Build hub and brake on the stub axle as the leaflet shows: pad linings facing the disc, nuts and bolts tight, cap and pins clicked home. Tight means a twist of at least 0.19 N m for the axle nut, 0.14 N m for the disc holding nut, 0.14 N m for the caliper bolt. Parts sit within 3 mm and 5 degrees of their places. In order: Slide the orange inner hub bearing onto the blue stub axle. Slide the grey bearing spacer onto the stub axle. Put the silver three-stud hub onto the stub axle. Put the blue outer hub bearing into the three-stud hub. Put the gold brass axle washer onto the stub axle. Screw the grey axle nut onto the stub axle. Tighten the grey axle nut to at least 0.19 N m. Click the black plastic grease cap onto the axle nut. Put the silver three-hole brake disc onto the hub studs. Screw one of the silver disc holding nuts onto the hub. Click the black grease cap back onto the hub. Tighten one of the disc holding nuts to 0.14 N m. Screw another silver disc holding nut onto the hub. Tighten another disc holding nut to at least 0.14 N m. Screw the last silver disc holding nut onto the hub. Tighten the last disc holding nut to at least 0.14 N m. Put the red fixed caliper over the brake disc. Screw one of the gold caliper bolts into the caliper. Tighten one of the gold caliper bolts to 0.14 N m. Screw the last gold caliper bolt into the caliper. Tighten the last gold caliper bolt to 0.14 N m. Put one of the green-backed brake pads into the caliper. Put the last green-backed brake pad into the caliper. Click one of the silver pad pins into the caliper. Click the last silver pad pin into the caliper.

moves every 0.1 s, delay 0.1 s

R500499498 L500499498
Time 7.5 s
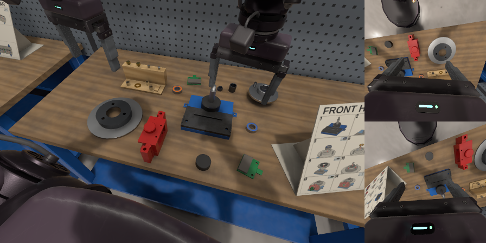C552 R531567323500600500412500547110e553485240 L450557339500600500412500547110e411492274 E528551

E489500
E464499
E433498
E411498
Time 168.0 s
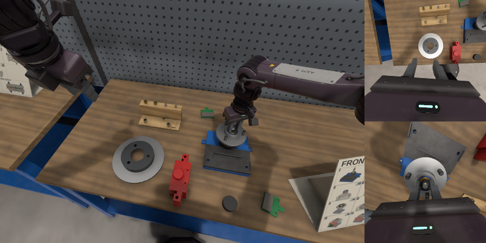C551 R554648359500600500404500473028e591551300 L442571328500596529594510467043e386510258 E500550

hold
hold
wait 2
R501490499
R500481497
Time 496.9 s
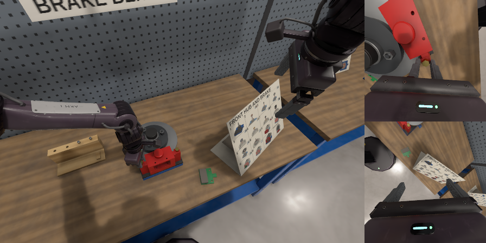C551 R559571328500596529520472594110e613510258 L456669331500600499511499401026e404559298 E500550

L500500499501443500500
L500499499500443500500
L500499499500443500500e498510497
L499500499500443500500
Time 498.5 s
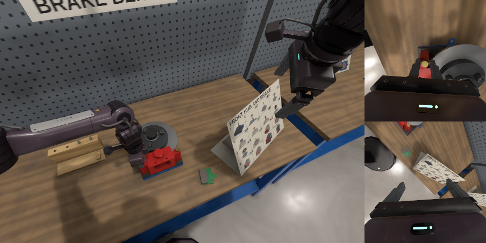C551 R559571328500596529520472594110e613510258 L456670331500600500456500590026e400576291 E500550

L500500498500443500500e501500501
L500499499500447500474
L500499499500467500500
hold
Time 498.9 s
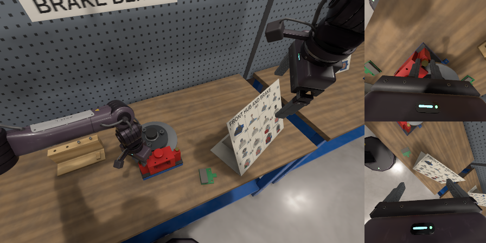C551 R559571328500596529520472594110e612510258 L456669331500600500408500539026e400577290 E500550

hold
hold
hold
hold
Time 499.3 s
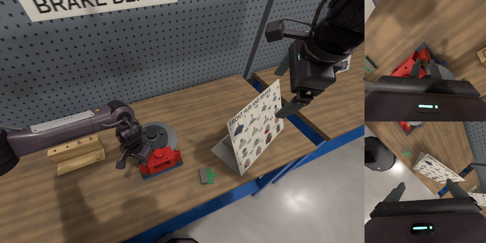C551 R559571328500596529520472594110e612510258 L456670331500600500408500538017e400577290 E500550

hold
L499499499500503500500
L499499499500523500500e501493504
L499499499500544500500
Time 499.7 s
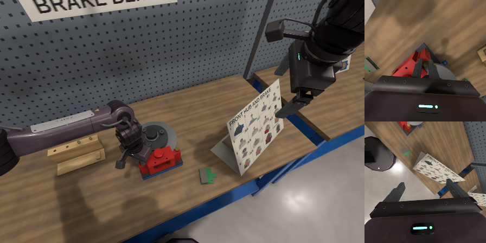C551 R559571328500596529520472594110e612510258 L456669331500600500414500551016e400576291 E500550

L499499500500553500500
L499499500500555500500
L499499500500555500500e502489505
L499499500500555500500
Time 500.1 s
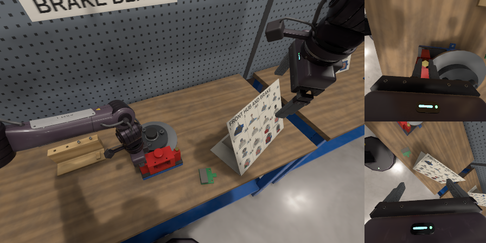C551 R559571328500596529520471594110e612510258 L456670331500600500480500598016e400572293 E500550

L499499500500555500500
L499499500500555500500e502488505
L499499500500555500500
L499499500500555500500
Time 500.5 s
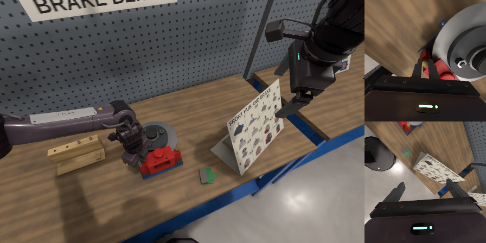C551 R559571328500596529520472594110e612510258 L456670331500600500559500580016e401567295 E500550

L499499500500555500500
L499499500501555500500e505486506
L499499500500555500500
L499499501500555500500
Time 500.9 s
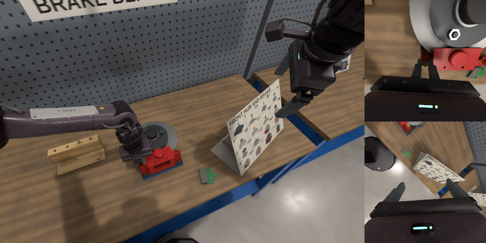C551 R559571328500596529520471594110e612510258 L456670331500600500600500509016e403562297 E500550

L499499501500555500500
L499499501501555500500
L500499501501554500500e508486506
L500499500500551500500
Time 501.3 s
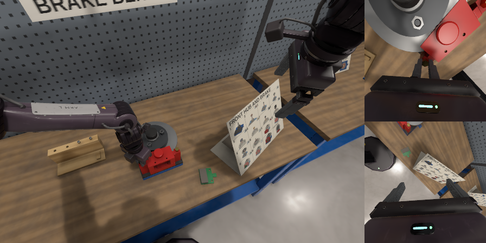C551 R559571328500596529520472594110e612510258 L456670331500600500574500432016e405557299 E500550

L500499500500532500500
L500499500500511500500
hold
hold
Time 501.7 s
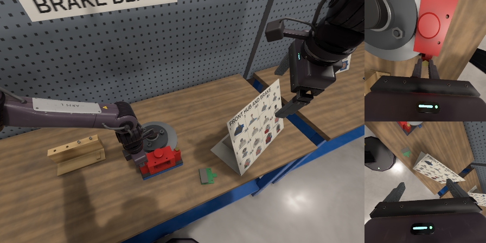C551 R559571328500596529520472594110e612510258 L456670331499600500551500414016e406555300 E500550

L500499500500511499500e500505500
L500499500500524499500
L500499500501528500500
L500499500501528500500e502501501
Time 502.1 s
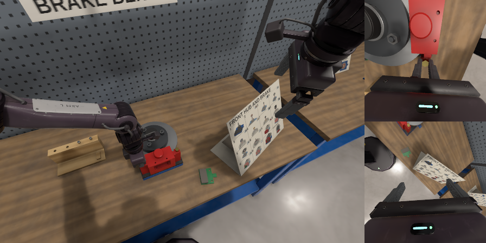C551 R559571328500596529520471594110e613510258 L456670331500600500525500403016e406555300 E500550

L500499500500528500500e500505500
L500499500500527500500
L499499500500517500500
hold
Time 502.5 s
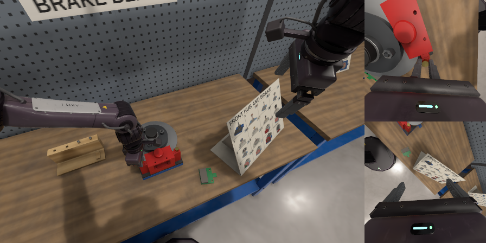C551 R559570328500596529520472594110e612510258 L456669331500600499491499400018e406555300 E500550

L499499500501502500500
hold
hold
L499499500500500500510
L499499500500500500508
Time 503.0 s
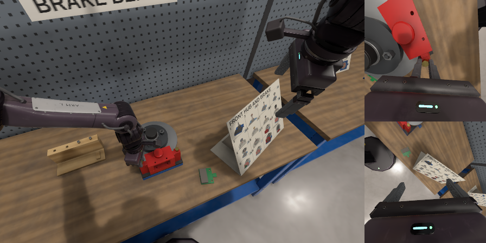C551 R559570328500596529520472594110e612510258 L456669331500600500489500401018e406555300 E500550

hold
hold
hold
L500499498
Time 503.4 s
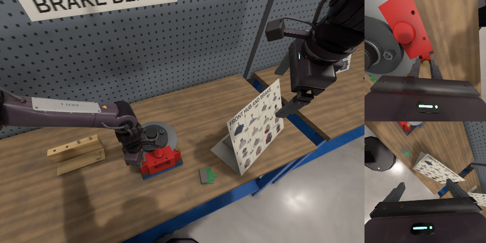C551 R559570328500596529520472594110e612509257 L456669331500600500489500401026e406554299 E500550

hold
hold
hold
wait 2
R498506499499507502500 L500492499
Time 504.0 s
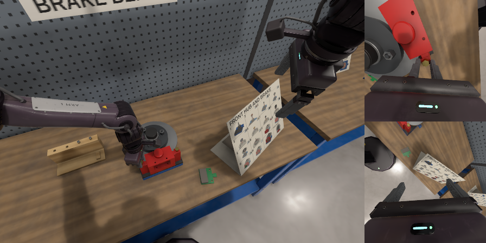C551 R559570328500596529520472594110e612510257 L456669331500600500489500401026e406554299 E500550

R496514498499515505460 L500482499
R494524498498523507460 L499472499501500500500
R492532499496531509460 L497465498
R489539499495539511500e496507520 L495456497503499500500
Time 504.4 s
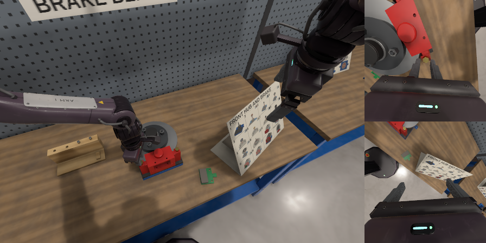C551 R557579328500597526547477585110e612513262 L456660331500600501489501401026e403548297 E500550

R488544499495544512500e495509522 L492448497504498500500
R488546498495546511460e495513524 L490445497505498500500
R489546498495547510460e494516525 L490444497505498500500
R489545499495547509465e493517525 L490444496505497500500
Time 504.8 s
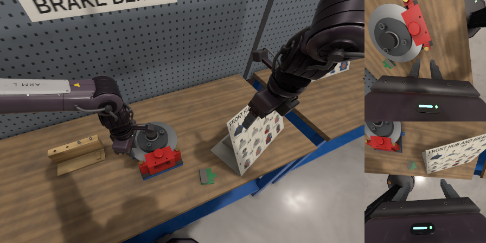C551 R552599328498598518592494538070e610518272 L453638330500600508492508401026e394537288 E500550

R489546499495547509500e491518525 L491443497505497500500
R489546499494547508500 L491443497505498500500e491472478
R489545499494547507500 L491443497505498500500e495465475
R489545499494547506500 L491444496505498500500e497467474
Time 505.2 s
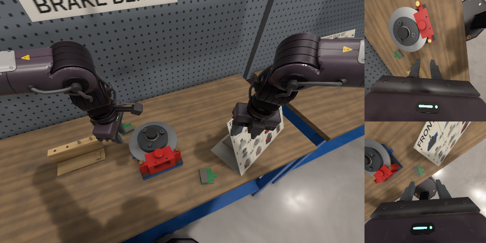C551 R547620329497599511594507467040e606527283 L449613329500599516496516401026e388525277 E500550

R489546499494547505500 L491444496505498500500e498470473
R489545499493547504500 L491444497505497500500e500471472
R489544499493546503500 L491446497505497500500e500477475
R491541499495539502500 L492452497504498500500e500486482
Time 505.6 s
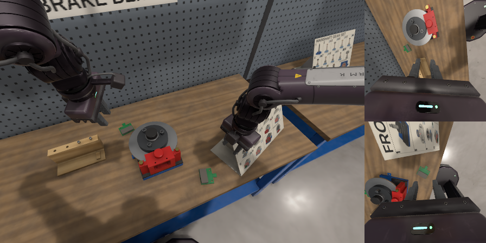C551 R542640329495600503548505413038e601539292 L445588328500597524500524403026e387513264 E500550

R494537499496530501500 L494460498503499500500e500491488
R496528499498518501500 L496472498502499500500e501493492
R499519499499507500500 L497481498502499500500e503492493
R500509499500502500500 L499490498e503494496
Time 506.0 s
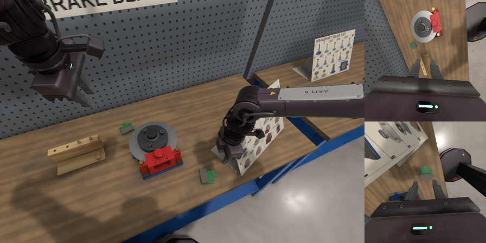C551 R539655329494600500512500401038e598548296 L442573328500596529502529404026e387510258 E500550

Le503497501
hold
R501499499 L500500499
hold
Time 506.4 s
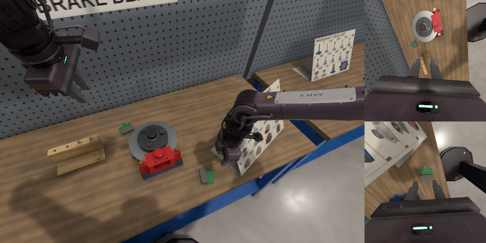C551 R539656329494600500511500401038e598548296 L442571328500596529502529404026e387509258 E500550

hold
R501500498
R502501498
hold
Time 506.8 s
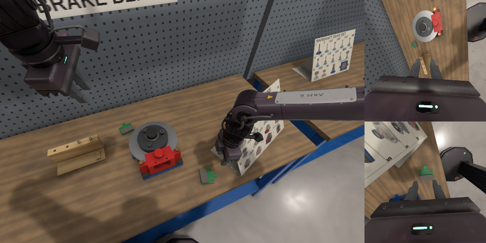C551 R540657329494600500511500401038e598548296 L442571328500596529502529404026e387509258 E500550

R502500499
hold
hold
R499506499
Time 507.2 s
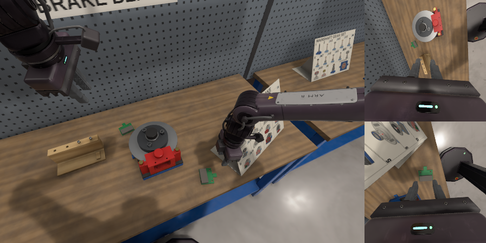C551 R540657329494600500511500401038e598548296 L442571328500596529502529404026e387509258 E500550

R499515499500501500500
R499523499
R499529499
R499532500
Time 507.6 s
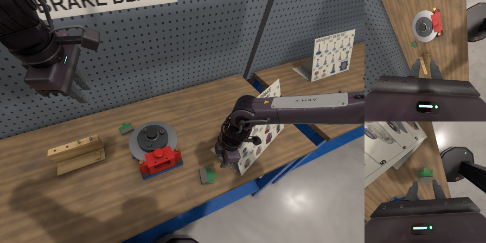C551 R540665329494600499510500401038e595554298 L442571328500596529502529404026e387509258 E500550

R501532500
R501531499e494524501
R501531498e492526501
R500532498
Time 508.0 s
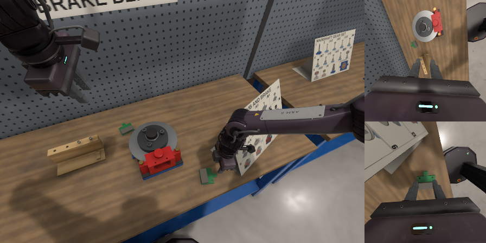C551 R540679329494600499510500401038e592564299 L442571328500596529502529404026e387509258 E500550

R500531499
R501529499
R500525499
R500519499
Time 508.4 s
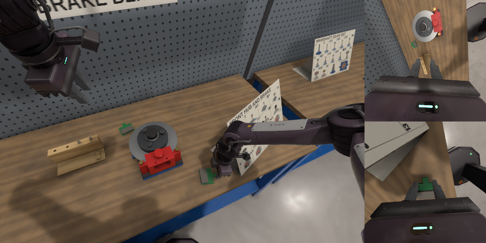C551 R540693329494600499510500401038e588573299 L442571328500596529502529404026e387510258 E500550

R500512499
R501505499
hold
hold
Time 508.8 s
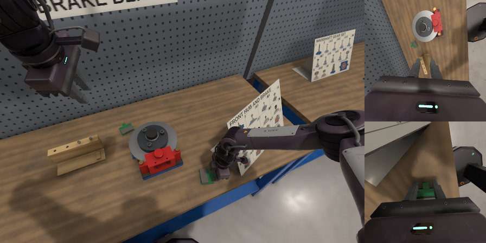C551 R540698329494600499510500401038e587575299 L442571328500596529502529404026e387509258 E500550

R500499499500500500462
hold
hold
hold
hold
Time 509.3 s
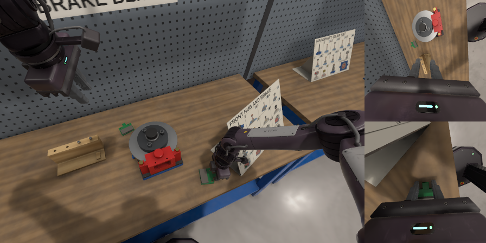C551 R540698329494600499510500401018e587575299 L442571328500596529502529404026e387509258 E500550

hold
hold
hold
R501494499
R501488499
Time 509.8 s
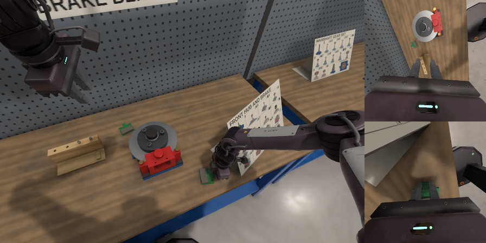C551 R540697329495600499510500401017e587574299 L442571328500596529502529404026e387509258 E500550

R500486500
R500487499
R500491499
hold
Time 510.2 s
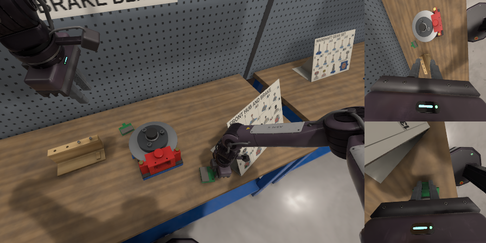C551 R540693329495600500510500401017e589572299 L442571328500596529502529404026e387509258 E500550

hold
R500499499500500501500
R499498499500501501500
R493496496500506501500
R485494492500512500500
